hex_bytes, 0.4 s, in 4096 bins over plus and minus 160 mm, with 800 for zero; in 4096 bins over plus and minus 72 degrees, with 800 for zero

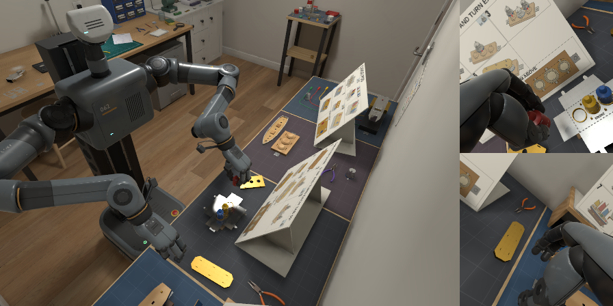R -155 737 361, 0 100 -1, 83 -1 -56, 60, tips 16 9 124, 27 85 125, 6 85 125, -13 40 66. L 45 742 622, -1 100 0, -83 -1 56, 16, tips 17 -28 123, 25 -60 125, 6 -60 125, -14 -42 56. Base. Camera 1658, 2 70 72, 100 -3 0

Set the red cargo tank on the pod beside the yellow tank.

8008008008008008005F38008008008008008008008008008008008009B37A8919800800800FD0800800800800800800800800800800800800800800800
